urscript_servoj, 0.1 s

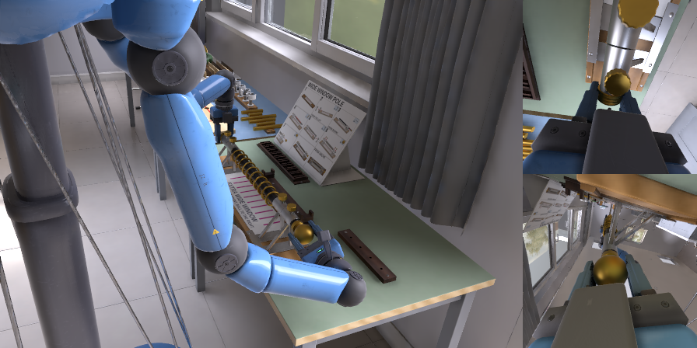R joints 13 7 61 87 -97 43, 455 -78 112, 10 100 0, -90 9 -42, 51. L joints 39 37 57 0 -94 -135, 519 569 109, -1 0 -100, -100 10 0, 38. Torso joints 696. Base. Camera -113 -860 781, 43 77 -46, 88 -47 4
servoj([0.2347, 0.1247, 1.0646, 1.5203, -1.6962, 0.7479]) # right
rq_move(116) # right
servoj([0.6786, 0.6390, 0.9913, 0.0002, -1.6368, -2.3479]) # left
rq_move(153) # left
set_torso([0.696])
set_base([0.000, 0.000, 0.0000])

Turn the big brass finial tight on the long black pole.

servoj([0.2346, 0.1255, 1.0611, 1.5254, -1.6965, 1.2650]) # right
rq_move(127) # right
servoj([0.6790, 0.6386, 0.9934, 0.0010, -1.6376, -2.3483]) # left
rq_move(178) # left
set_base([0.000, 0.000, -0.0001])
